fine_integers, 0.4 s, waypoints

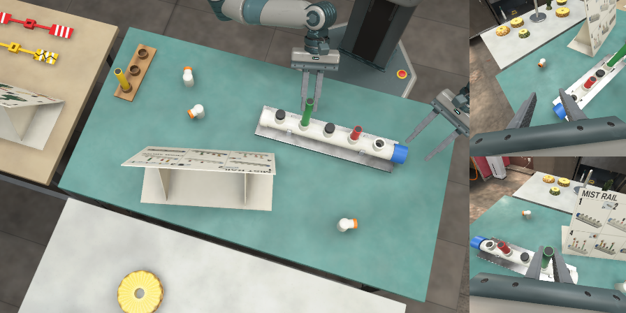R 643 -11 212, 61 28 -74, 42 -91 0, 22. L 604 316 211, 58 -20 -79, -33 -94 0, 59. Base. Camera 1235 141 1476, -26 -20 -94, -51 86 -4
64286,-1084,21205,-27291,-6009,-10479,2223,60355,31587,21120,28283,-4836,9816,5912,0,0,0

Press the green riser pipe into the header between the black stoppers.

64286,-1084,18405,-27373,-5919,-10467,0,60381,31577,21107,28297,-4847,9818,5912,-7,-27,1
